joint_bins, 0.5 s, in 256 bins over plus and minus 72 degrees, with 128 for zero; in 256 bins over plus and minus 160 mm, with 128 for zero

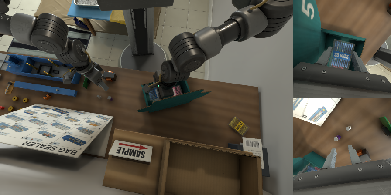R joints 103 36 -105 124 -67 -9 38, 492 -184 873, 25 18 -95, -63 -72 -30, 36. L joints 99 19 -102 97 -64 7 -90, 541 65 863, 5 -26 -96, -98 -18 0, 59. Torso joints 640. Base. Camera 718 28 1456, -26 -1 -97, 6 100 -3

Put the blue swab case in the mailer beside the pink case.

128 128 128 128 128 128 128 84 120 127 122 125 135 120 125 167 128 128 128 128
